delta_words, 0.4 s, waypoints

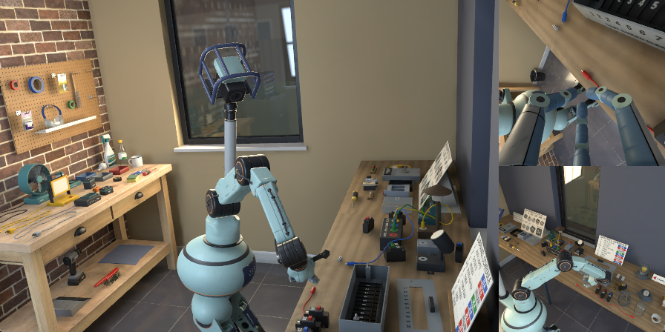R 119 795 1456, 21 70 68, -22 72 -66, 17, tips 0 -17 147, 14 8 147, -15 9 146. Base. Camera 908, -3 26 97, 100 10 0

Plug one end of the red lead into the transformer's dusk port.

R right 20 down 98 away 64 cw 1 open 1t500500500i500500500m500500500 B500500500
